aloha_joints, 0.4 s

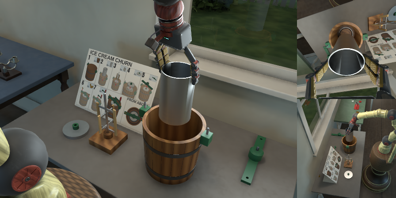R joints 14 -25 51 88 0 49 1, 534 -128 409, 29 -8 -95, 26 97 0, 107. Torso joints 204. Base. Camera -152 -399 809, 72 40 -56, 49 -87 2
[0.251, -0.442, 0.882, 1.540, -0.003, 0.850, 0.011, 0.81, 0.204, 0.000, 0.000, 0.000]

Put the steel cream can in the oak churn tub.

[0.252, -0.411, 0.970, 1.592, -0.003, 0.679, 0.009, 0.74, 0.204, 0.000, 0.000, 0.000]
